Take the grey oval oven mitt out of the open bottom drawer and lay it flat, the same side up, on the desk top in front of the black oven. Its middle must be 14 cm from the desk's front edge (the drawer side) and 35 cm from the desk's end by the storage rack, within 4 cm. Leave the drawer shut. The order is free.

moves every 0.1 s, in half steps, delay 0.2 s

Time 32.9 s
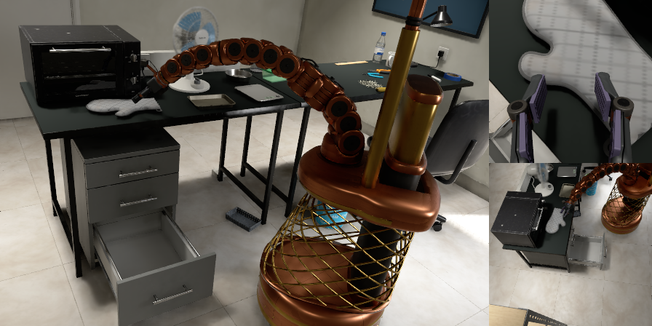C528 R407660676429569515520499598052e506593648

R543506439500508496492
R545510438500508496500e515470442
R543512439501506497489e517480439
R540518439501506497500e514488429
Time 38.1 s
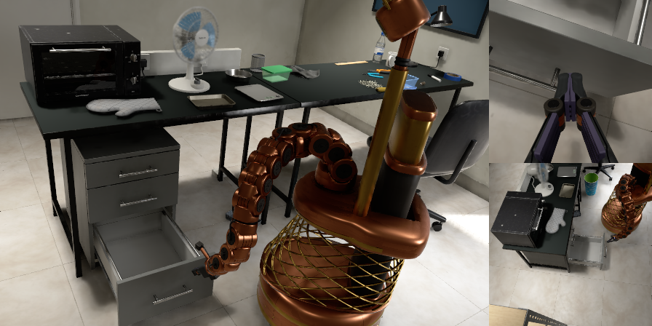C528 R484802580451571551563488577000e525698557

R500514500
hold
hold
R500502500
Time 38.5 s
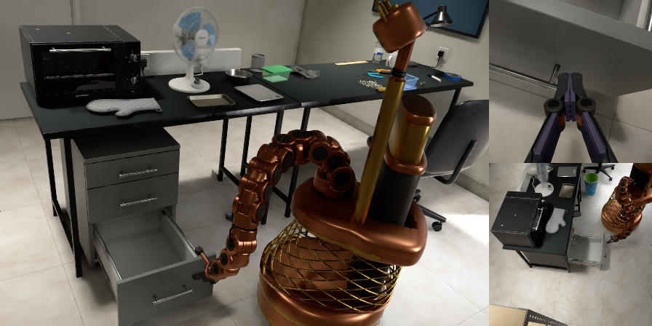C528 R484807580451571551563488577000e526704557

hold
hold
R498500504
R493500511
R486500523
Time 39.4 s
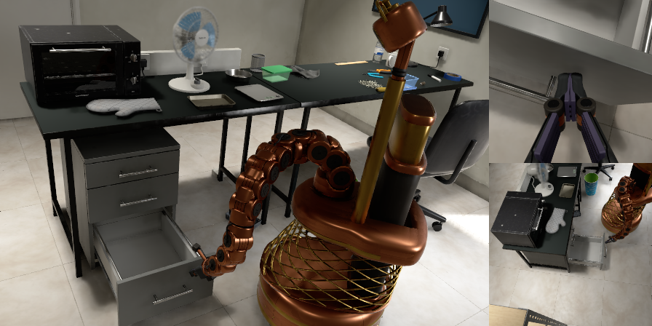C528 R480807585451571551563488577000e523704560

R454500576
R450498588
R445498596
R441500600
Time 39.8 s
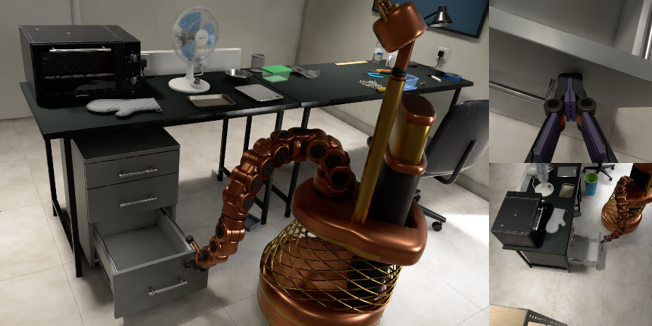C528 R472807598451571551563488577000e516704570

R442500602
R442500602
R442498602
R441498600
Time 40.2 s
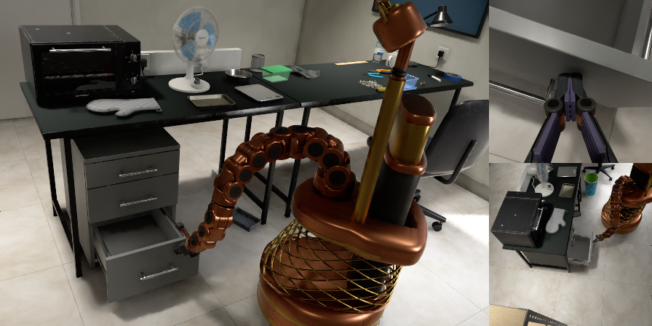C528 R461807616451571551563488577000e507705589

R440498599
R440498599
R441498600
R444498594
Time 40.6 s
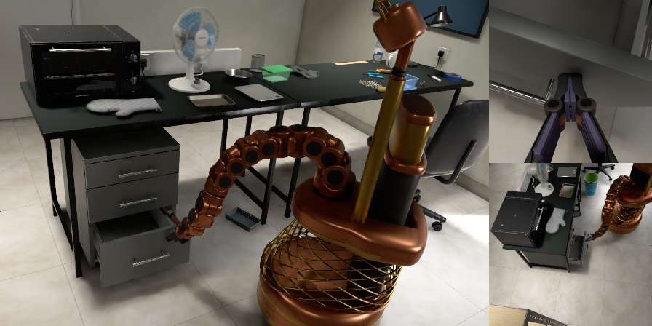C528 R449807637452571551563488577000e500706608

R452498584e480514556
R463500566
R468498552
R473498544
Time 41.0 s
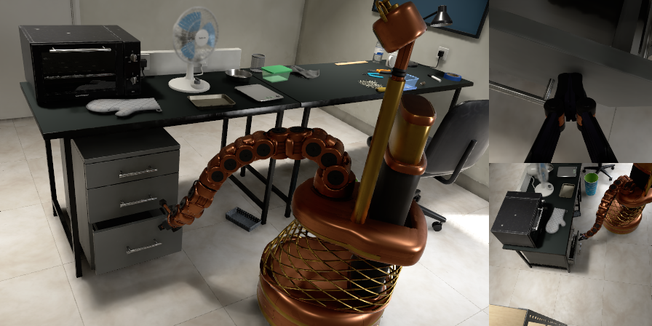C528 R436808658452571551563488577000e495709623

R475500540
R478500534
R484498528
R490498515
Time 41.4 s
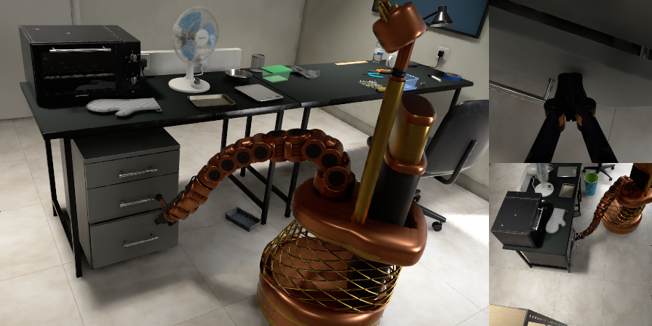C528 R431808666452571551563488577000e493712630

hold
R499500498
hold
R500500500500500500510
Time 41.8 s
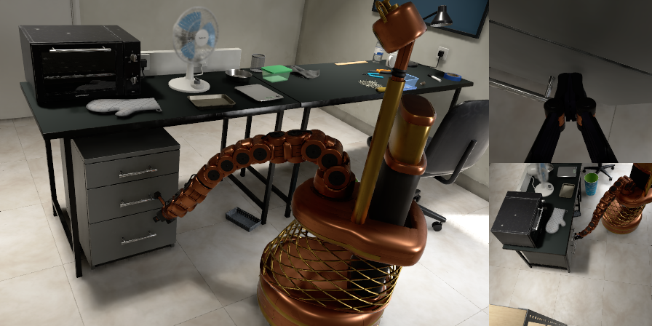C528 R429807670451571551563488577000e493713632

R503500493500500500506
R508498486500500500518
R516492472
R527484459500500500540
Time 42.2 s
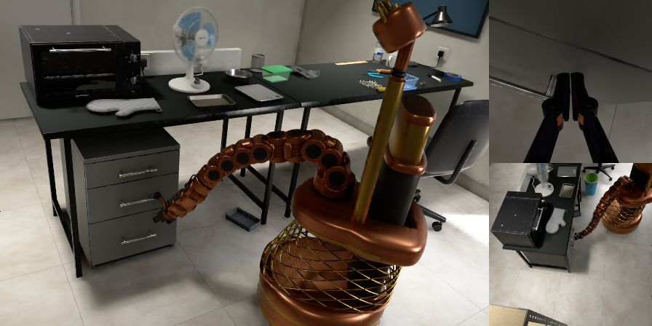C528 R429807669451571551563488577002e493713632

R535472442500500500540
R541464432500502500540
R541460432499502498540
R536462444501502497540
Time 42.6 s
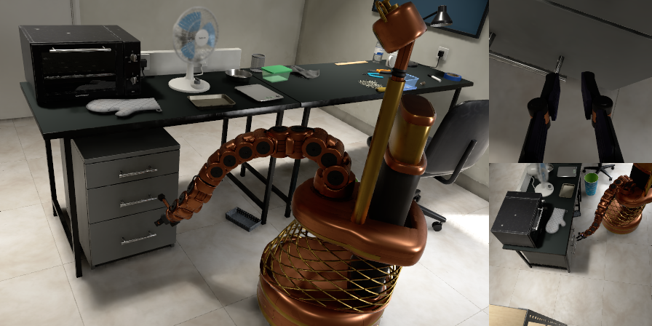C528 R436803659450570551562488577028e494706627

R527472456501502497540
R518482471502502499540
R510490485500502500537
hold
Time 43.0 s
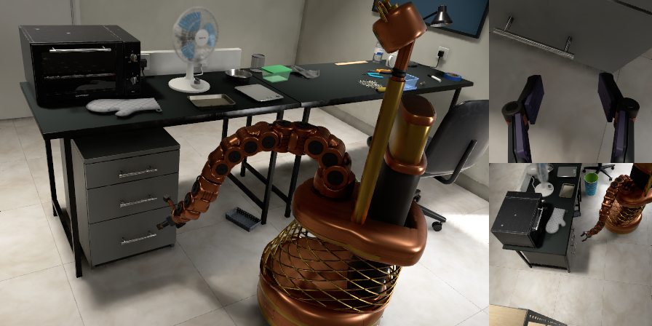C528 R443795648451570551562488577063e497696615

hold
hold
hold
hold
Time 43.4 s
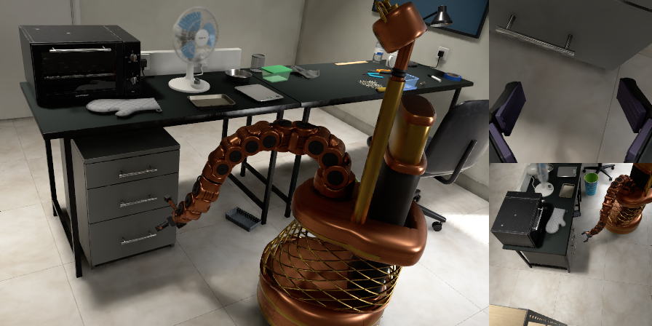C528 R443795646451570551563488577096e497695613

hold
hold
hold
hold
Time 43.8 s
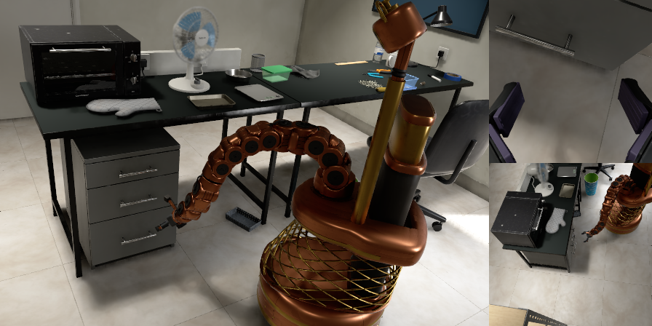C528 R443795646451571551563488577096e497695613

hold
hold
hold
hold
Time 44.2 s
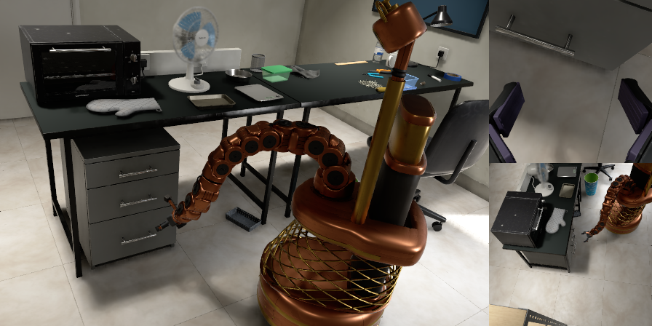C528 R443795646451571551563488577096e497695613

done
